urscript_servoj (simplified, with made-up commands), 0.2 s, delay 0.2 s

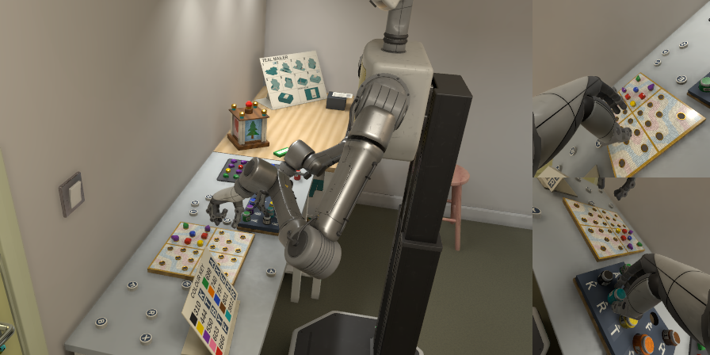R joints -1 31 -57 121 -5 -63 36, 387 -88 53, 0 0 -100, 87 50 0, 21, tips 15 31 134, 26 70 135, 6 67 135, -11 46 60. L joints 17 43 -57 127 4 -76 62, 485 158 141, 1 -1 -100, -98 18 -1, 37, tips 14 -24 134, 26 -78 135, 7 -78 135, -11 -44 71. Torso joints 877. Base. Camera 159 1407 990, 14 -87 -47, -98 -19 4
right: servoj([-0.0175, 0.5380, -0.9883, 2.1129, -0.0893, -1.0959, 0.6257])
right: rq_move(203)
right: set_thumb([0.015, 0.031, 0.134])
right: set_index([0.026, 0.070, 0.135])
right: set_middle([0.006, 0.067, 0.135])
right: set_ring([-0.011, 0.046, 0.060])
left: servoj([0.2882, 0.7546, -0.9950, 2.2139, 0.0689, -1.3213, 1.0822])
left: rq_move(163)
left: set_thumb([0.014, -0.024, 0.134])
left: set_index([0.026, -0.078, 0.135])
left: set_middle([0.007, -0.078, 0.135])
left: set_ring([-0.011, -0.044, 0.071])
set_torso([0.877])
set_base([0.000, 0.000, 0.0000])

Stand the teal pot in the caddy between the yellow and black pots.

right: servoj([-0.0219, 0.5346, -0.9881, 2.0949, -0.0947, -1.0770, 0.6262])
right: rq_move(195)
right: set_thumb([0.015, 0.029, 0.134])
right: set_index([0.026, 0.071, 0.135])
right: set_middle([0.006, 0.068, 0.135])
set_base([0.000, 0.000, 0.0003])
